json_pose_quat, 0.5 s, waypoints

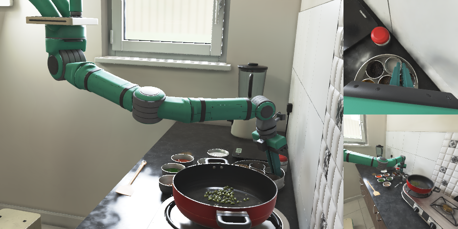R 886 36 41, 27 24 -93, 67 -74 0, 6. Camera 808 -1299 579, -23 94 -25, 97 25 3
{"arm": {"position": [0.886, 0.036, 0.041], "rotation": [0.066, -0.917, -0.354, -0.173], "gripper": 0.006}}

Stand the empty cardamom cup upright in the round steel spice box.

{"arm": {"position": [0.885, 0.035, 0.047], "gripper": 0.021}}
